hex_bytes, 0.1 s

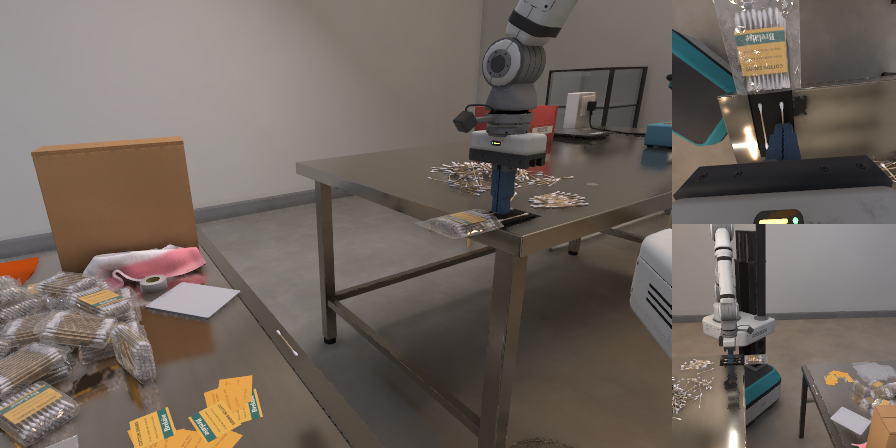R 269 201 673, 1 100 0, -49 0 87, 1. Camera 838, -1 31 95, 100 4 0

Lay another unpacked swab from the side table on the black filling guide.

7FF8017F8800800800E70
